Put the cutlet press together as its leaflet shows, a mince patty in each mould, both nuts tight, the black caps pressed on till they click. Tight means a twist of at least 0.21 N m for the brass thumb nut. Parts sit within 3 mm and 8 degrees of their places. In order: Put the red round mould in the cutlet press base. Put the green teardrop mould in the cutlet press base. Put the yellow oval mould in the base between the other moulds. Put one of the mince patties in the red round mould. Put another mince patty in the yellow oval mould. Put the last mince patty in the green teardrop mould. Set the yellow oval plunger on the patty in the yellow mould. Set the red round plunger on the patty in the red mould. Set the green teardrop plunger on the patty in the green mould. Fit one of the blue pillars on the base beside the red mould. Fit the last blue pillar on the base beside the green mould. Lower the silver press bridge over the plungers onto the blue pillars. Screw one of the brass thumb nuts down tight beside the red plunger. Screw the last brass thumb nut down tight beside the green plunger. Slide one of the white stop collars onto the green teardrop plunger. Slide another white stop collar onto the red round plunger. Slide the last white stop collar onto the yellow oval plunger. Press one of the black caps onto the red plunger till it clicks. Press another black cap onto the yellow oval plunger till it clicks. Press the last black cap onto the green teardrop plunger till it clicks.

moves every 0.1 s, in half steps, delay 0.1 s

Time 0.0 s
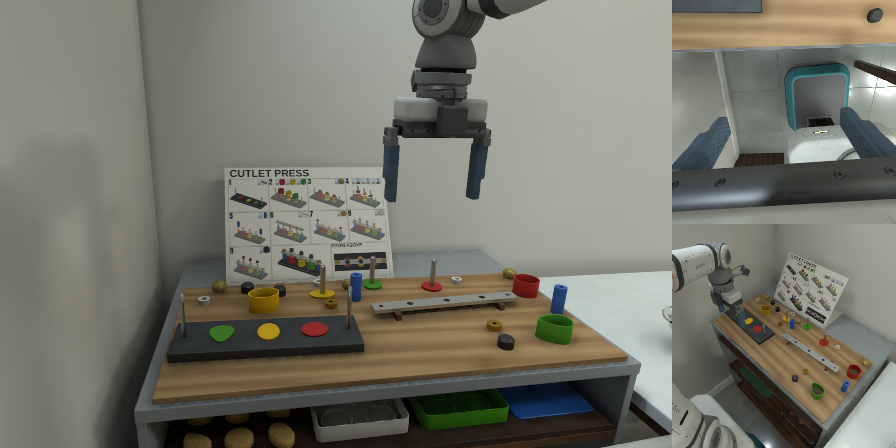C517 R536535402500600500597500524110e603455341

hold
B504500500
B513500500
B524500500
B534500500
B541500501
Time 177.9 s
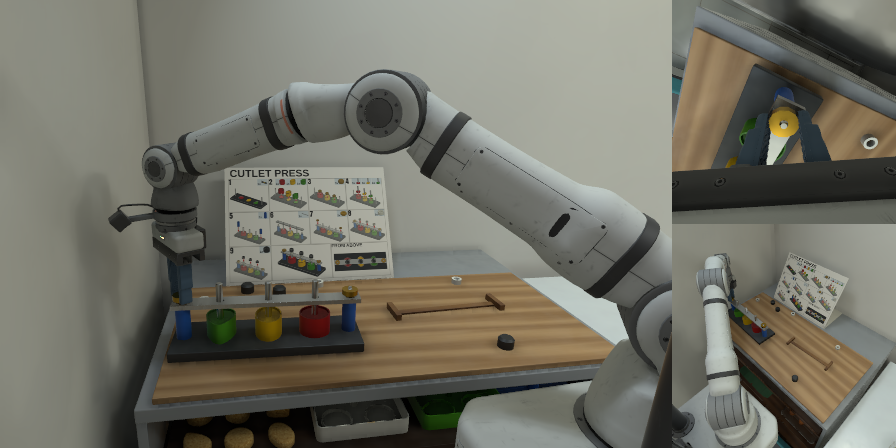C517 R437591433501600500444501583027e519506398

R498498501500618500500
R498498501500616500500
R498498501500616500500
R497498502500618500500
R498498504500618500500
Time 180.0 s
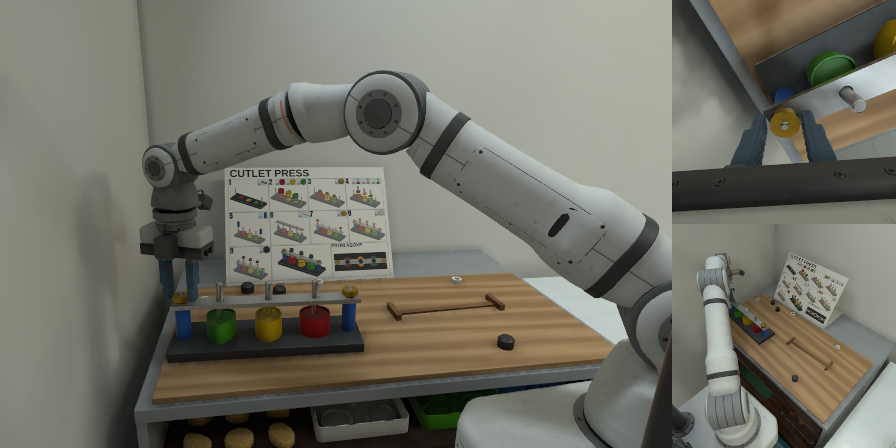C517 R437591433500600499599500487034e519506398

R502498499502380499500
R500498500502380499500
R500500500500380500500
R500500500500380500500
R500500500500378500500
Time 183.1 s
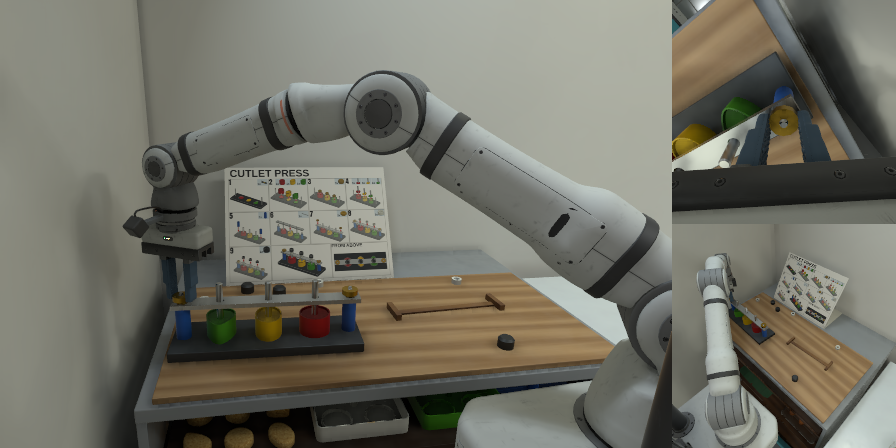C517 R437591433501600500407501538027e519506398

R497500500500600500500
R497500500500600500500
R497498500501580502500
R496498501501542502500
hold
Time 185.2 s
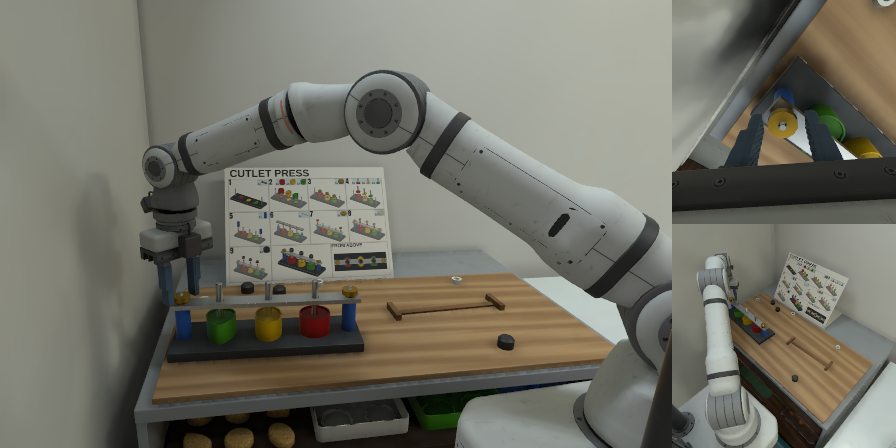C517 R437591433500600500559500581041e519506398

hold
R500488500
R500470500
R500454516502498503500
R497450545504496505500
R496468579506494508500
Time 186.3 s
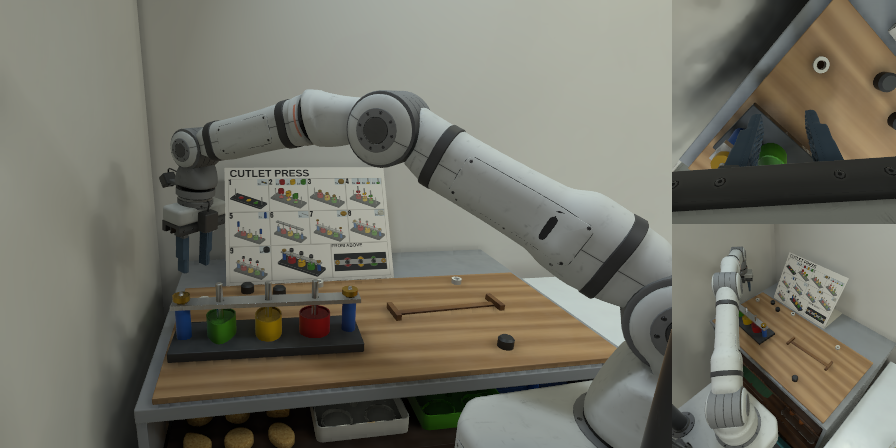C517 R435588460489599506552501585041e521513410

R494564571507494509500
R496556541505496506500
R498536514
R500516503
R500504500
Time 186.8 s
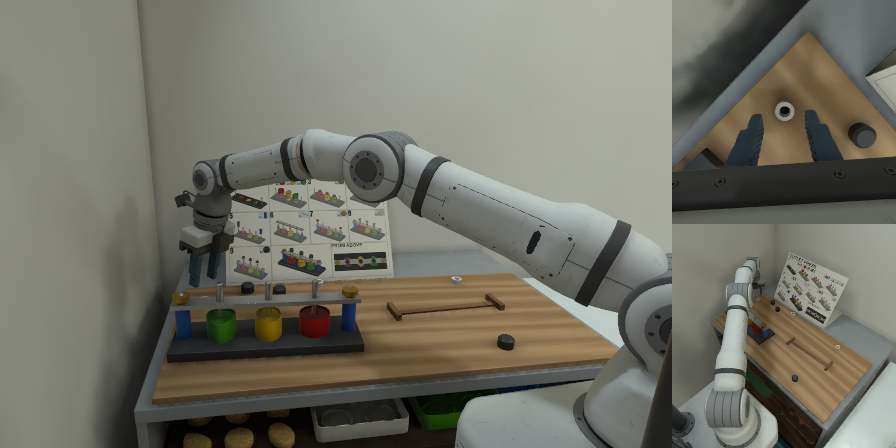C517 R434602475482598509547500588041e520526418

hold
hold
R500522500
R500544500
R499554498500502500500
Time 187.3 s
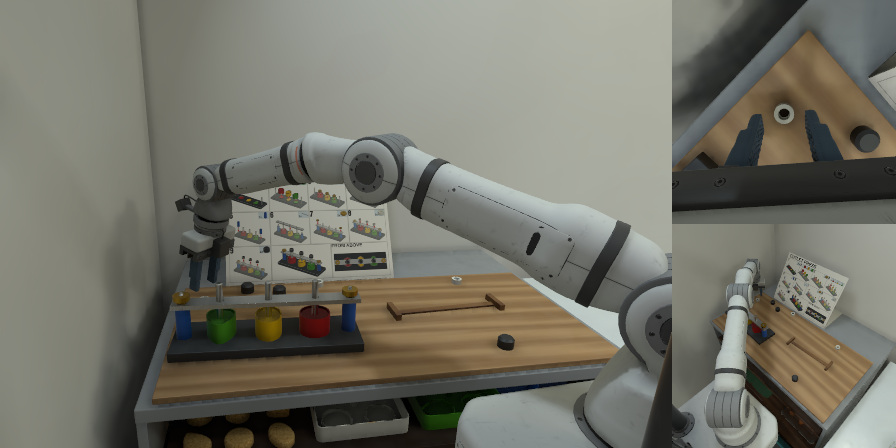C517 R434606475482598509547500588041e520527418

R497542500501502502472
R500526500
R500510500
hold
hold
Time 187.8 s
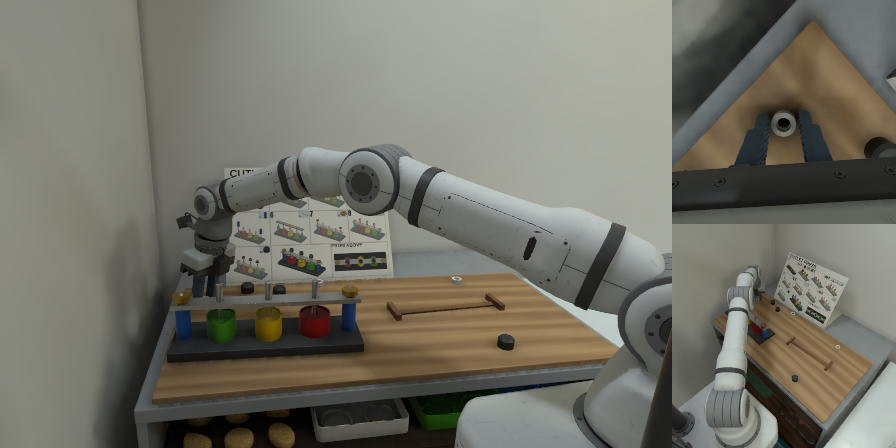C517 R433614475482598510548500588024e519531419

hold
hold
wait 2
R503478498
R505454491
R516428465
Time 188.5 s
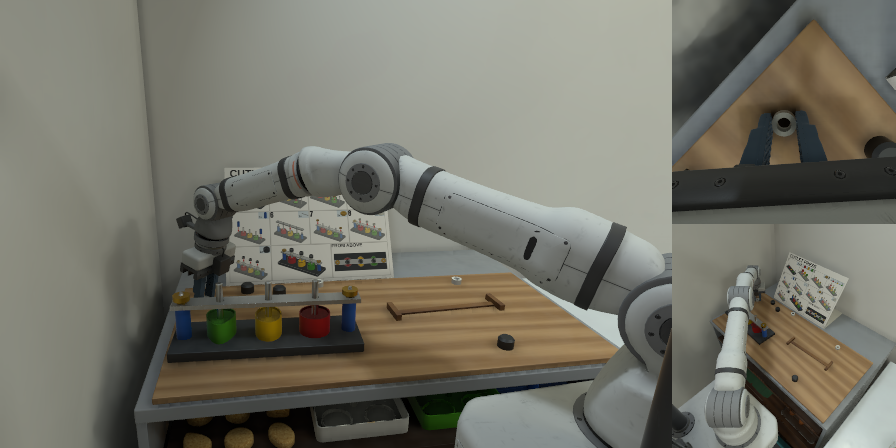C517 R434611475481598510548500588023e519527418

R527418438
R538408419
R542406411
R544408407
R543410405
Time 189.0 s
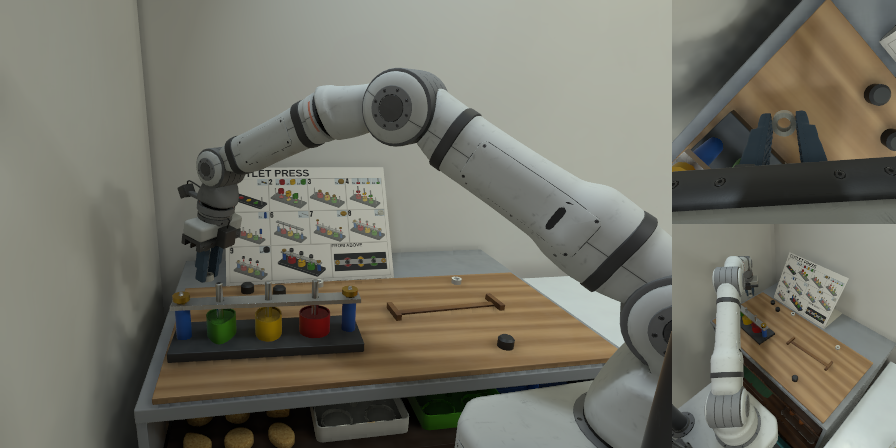C517 R441591460481598510548500588023e527501408

R542416408
R540426415
R531452433
R520476454
R508494478
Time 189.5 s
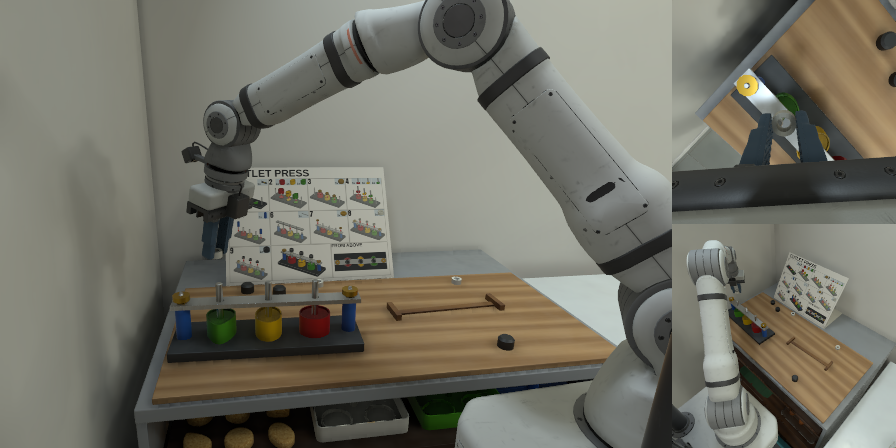C517 R451571438481598510548500588023e541480393

hold
R502500499
hold
R500502500
R501518502
R500538503
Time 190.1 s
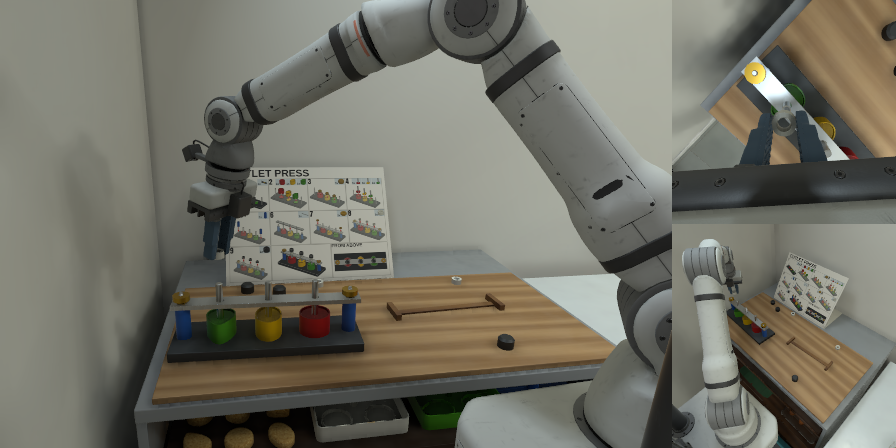C517 R452571435482598510548500588023e542478391

R500552503
R500552503
R501540502
R500528500
R500530500
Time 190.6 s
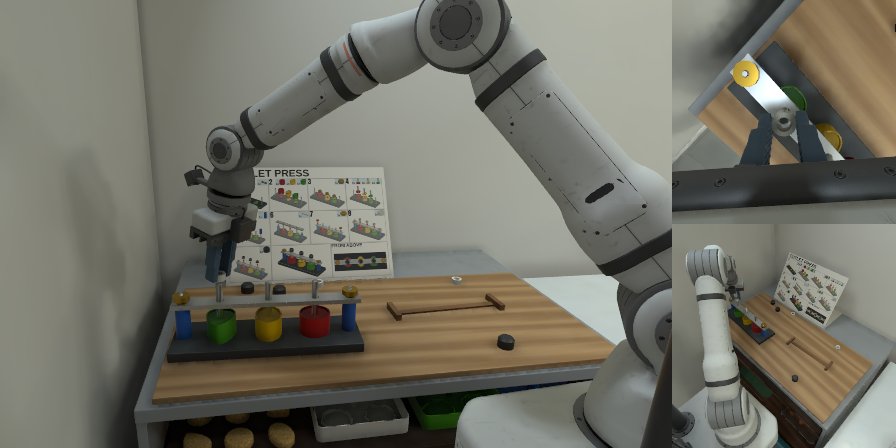C517 R452582435482598510548500588023e539481393

R500538500499500498500
R500538500
R500534500
R502520499
hold
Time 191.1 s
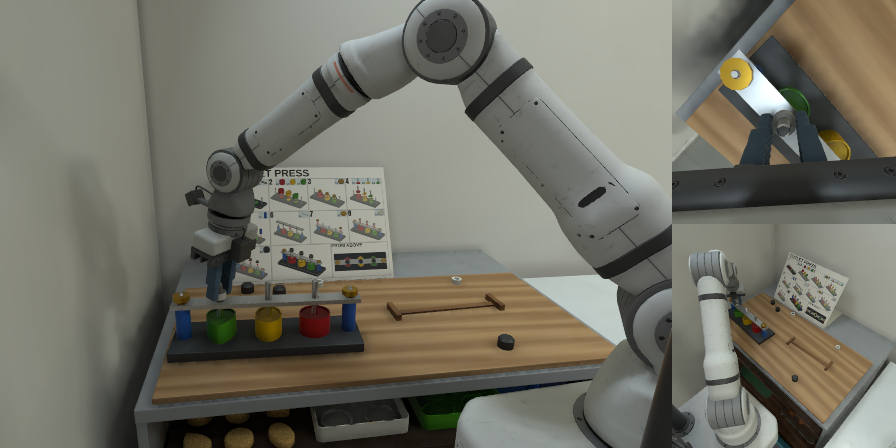C517 R452591435482598509548500588023e535485395

R500502500
hold
R500502500502500499513
hold
hold
hold
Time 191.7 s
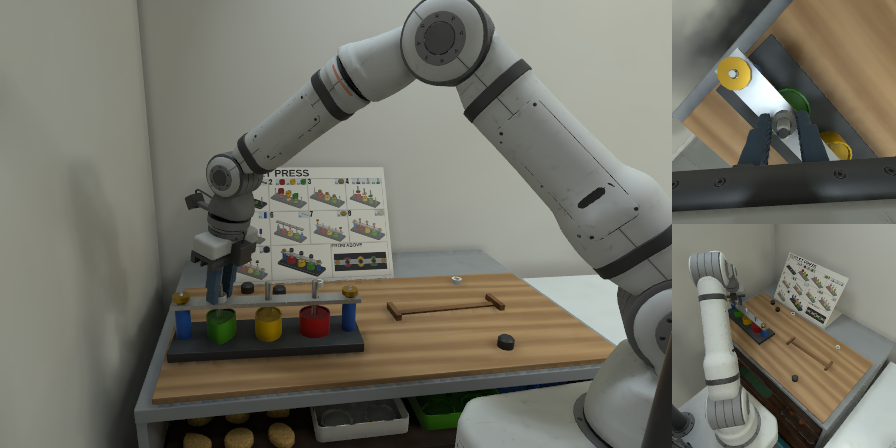C517 R452592435483598510548499588029e535485395

R500496500
R500478500
R501456502
R506426508
R516410520499502498504
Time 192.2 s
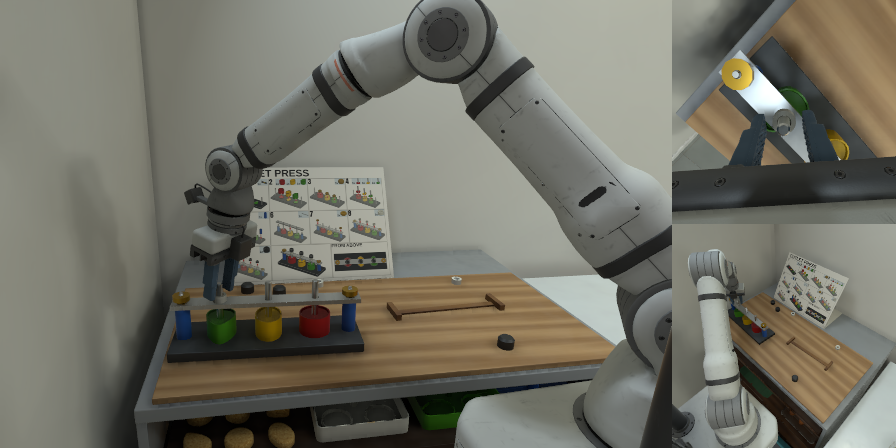C517 R452587435483598510548499588036e536484394

R535424554496506495500
R554456585495510494500
R564494605494512492500
R567520608495512491500
R567540605495512491500
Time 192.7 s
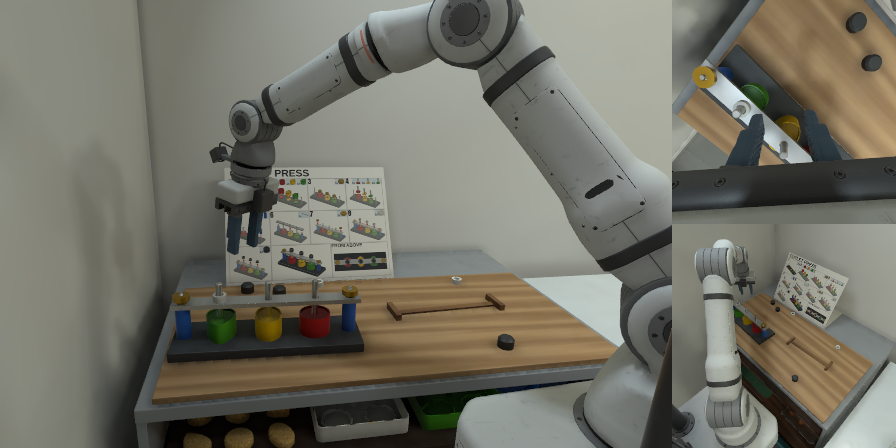C517 R462573451487599508553500585040e544480400

R565546606497512492500
R566550603495512494500
R563554600494510492500
R562558599494510492500
R561562597497512492500
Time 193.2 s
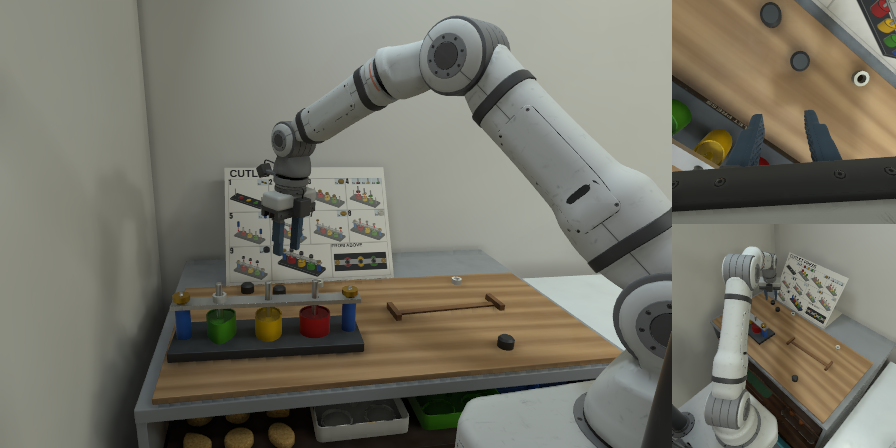C517 R480585479494600504562501579040e545489416

R557560592498512494500
R550558580496510495500
R536550558496506495500
R523540536
R510522515
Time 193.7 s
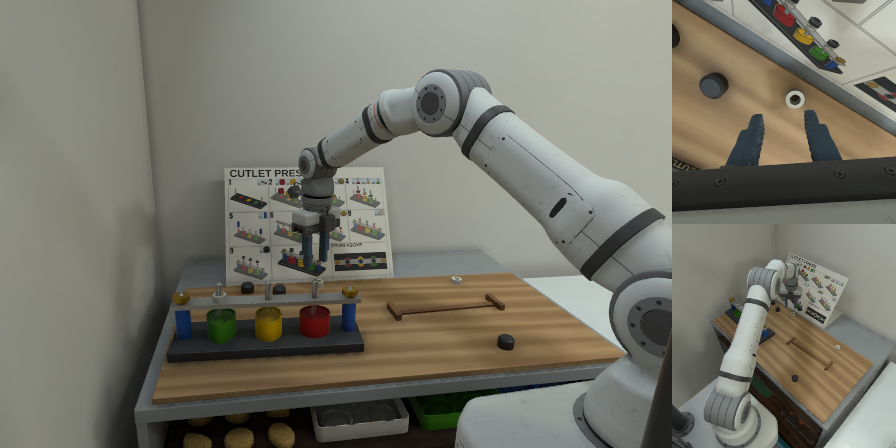C517 R493600500500600499569501573040e546505432

hold
hold
R499498498500502500500
hold
hold
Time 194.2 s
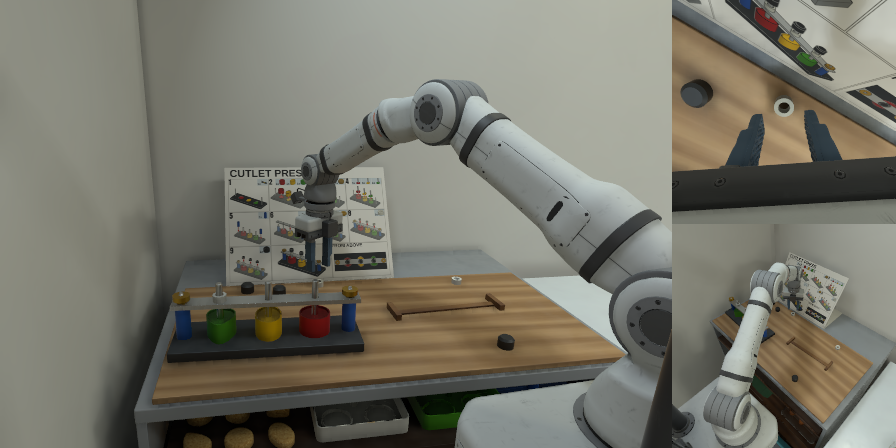C517 R494603502500600499569500572040e546507434

R502522499
R502544499
R502554499
R500544500
R502524499
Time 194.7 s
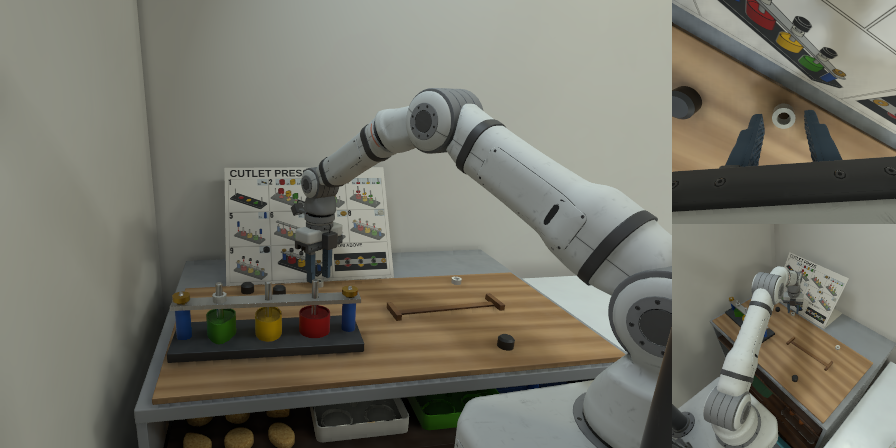C517 R495613502501600499569500572040e545511436

R500508500
hold
R500500500501498502473
hold
R502500499500500500500
hold
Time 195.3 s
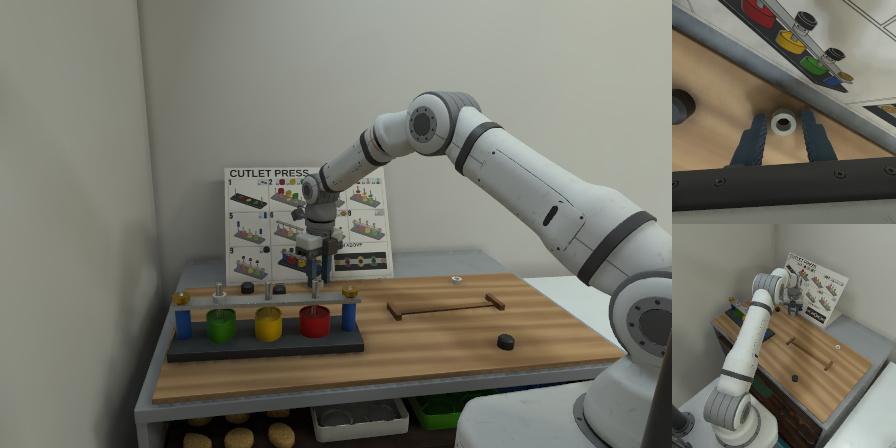C517 R495614502500600500569500573030e545511436

hold
hold
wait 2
R499480496
R500458487
R500436457
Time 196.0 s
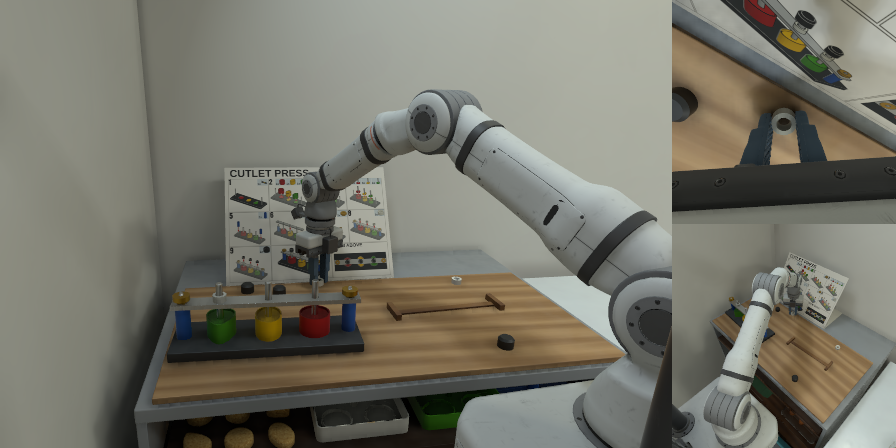C517 R495611502500600500569500573022e545511436

R502428425
R502422402
R502422392
R501422388
R501424385
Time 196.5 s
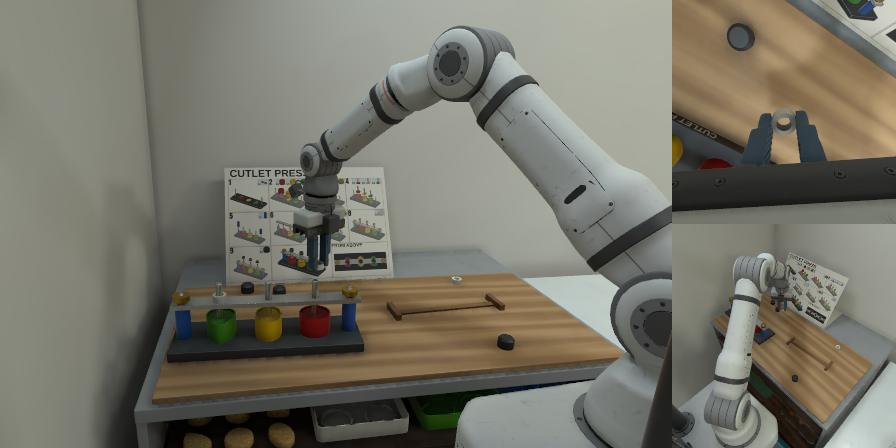C517 R495592480500600500569500573022e549490421

R503426384
R501428385
R502432389
R501442398
R501464420
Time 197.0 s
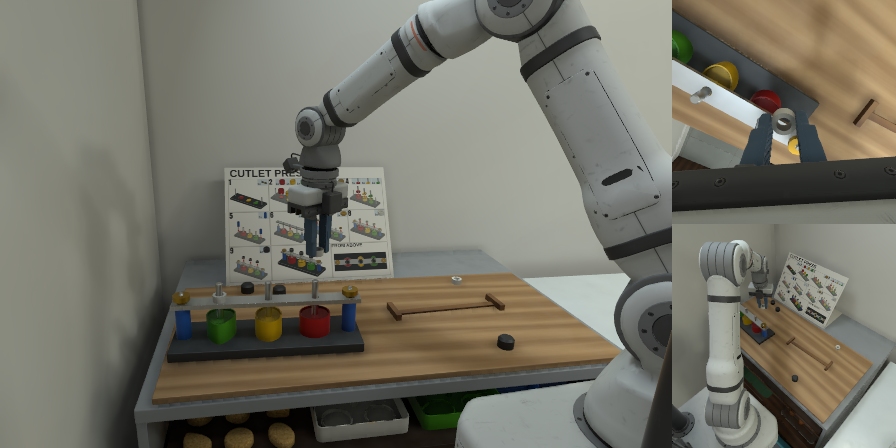C517 R495574451500600501569500573022e558471400

R501486446
R499498473
hold
hold
hold
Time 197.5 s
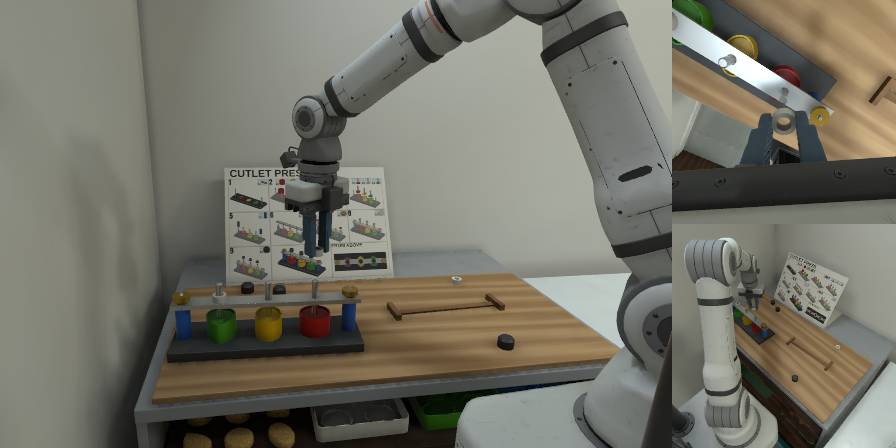C517 R495571441500600500569500573022e562467392

R500520500
R498540501
R498554501
R498550501
R500540500
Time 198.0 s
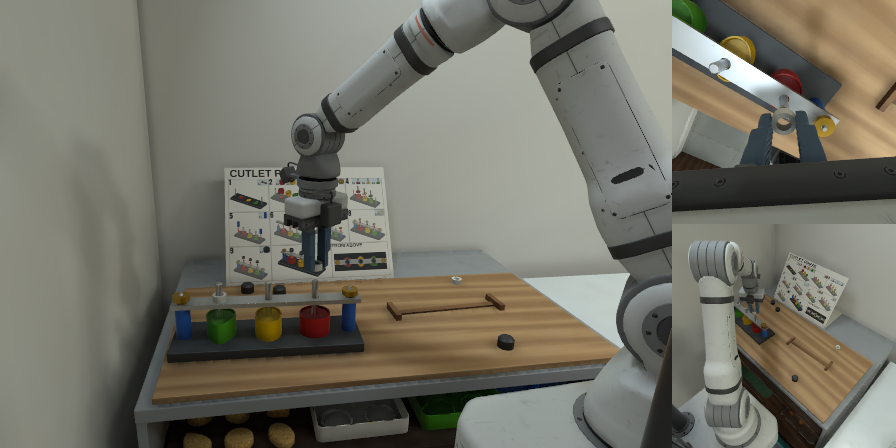C517 R495579441500600500569500573022e559469394

R498528501
R500530500
R500536500
R500538500
R500534500
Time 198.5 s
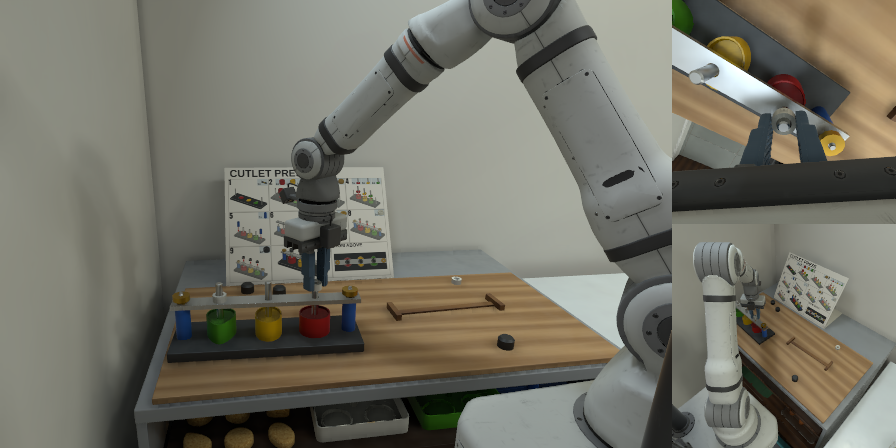C517 R495588441500600500569500573022e555472397

R500520500
R500506500
R500504500
hold
R500504500500500500514
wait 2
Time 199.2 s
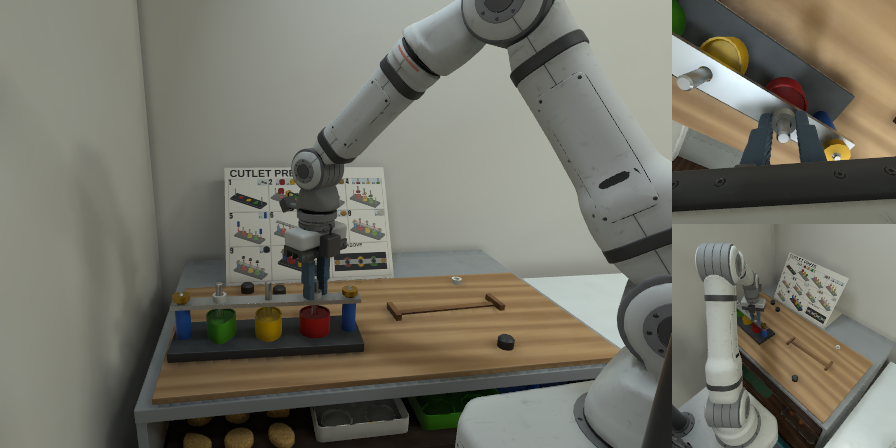C517 R495592441500600500569500573026e553473398

hold
hold
hold
R500496500
R500478500
R501456502
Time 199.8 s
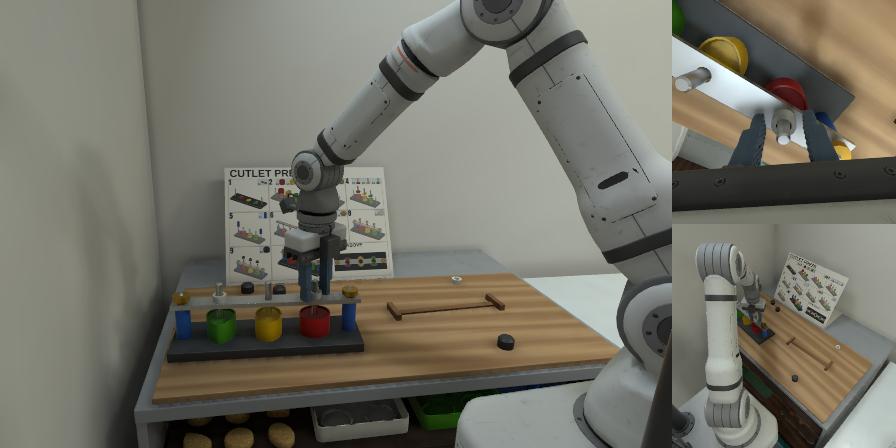C517 R495592441500600500569500573036e553473398

R505428503
R517418512500500500504
R548446539
R580490567
R598518583
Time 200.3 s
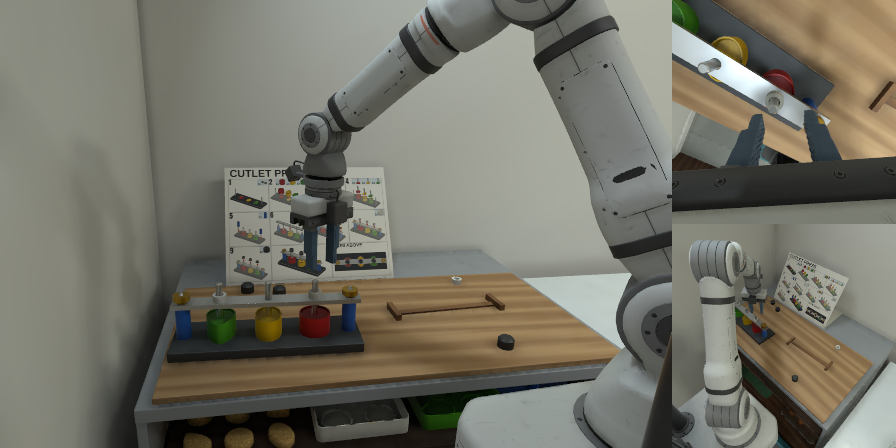C517 R499577445500600500569500573040e561468395

R601524583
R600526582
R600528582
R598530583
R598530583
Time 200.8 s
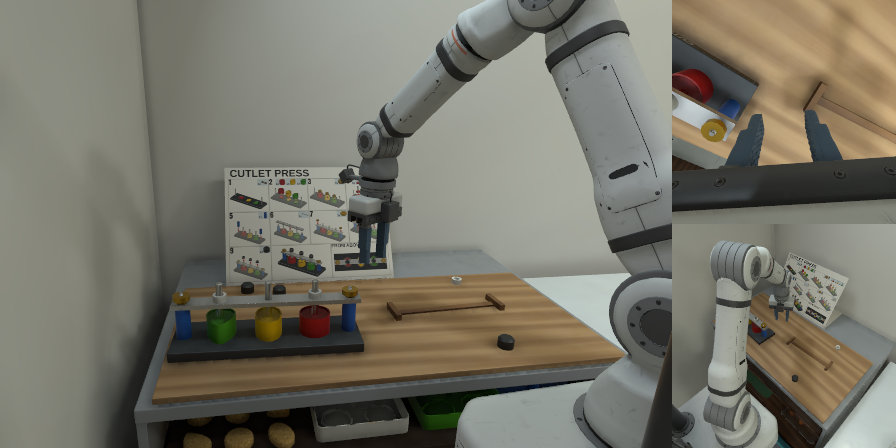C517 R525582466499600499569501573040e570469405

R598530583
R598530583
R598530583
R600532582
R600534582
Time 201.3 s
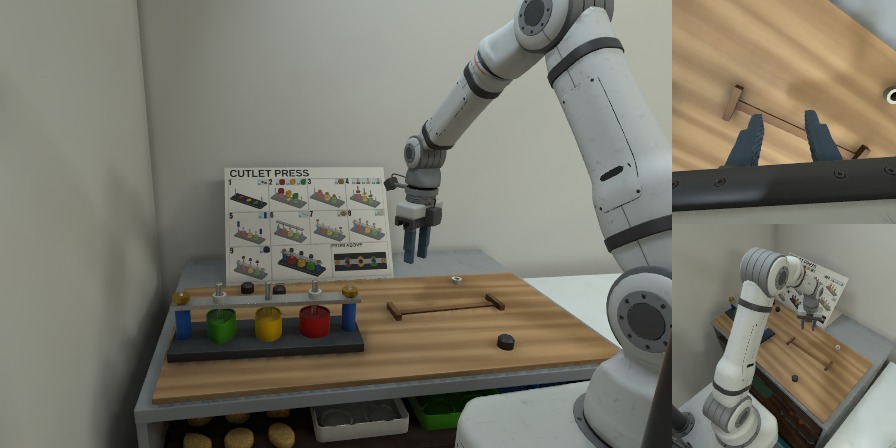C517 R550590488499600499569501573040e578474419

R597534582
R590534577
R581534568
R561532552
R539528533
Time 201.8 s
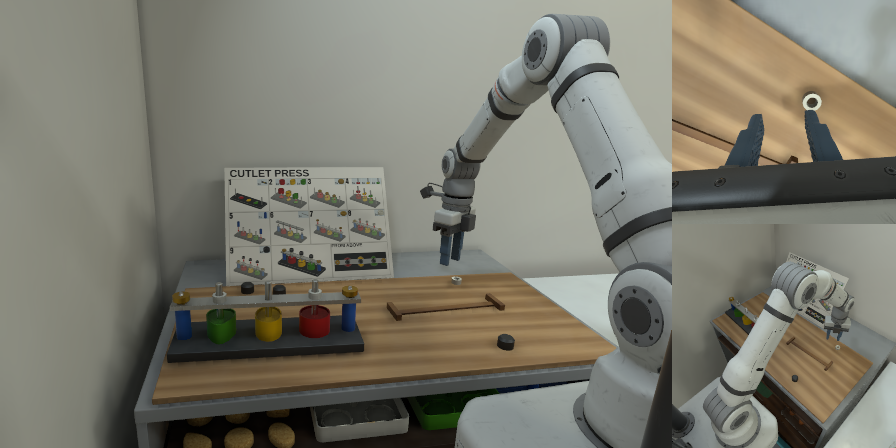C517 R575599508499600499569501573040e587484434

R517518515
hold
R500500500
hold
R500504500
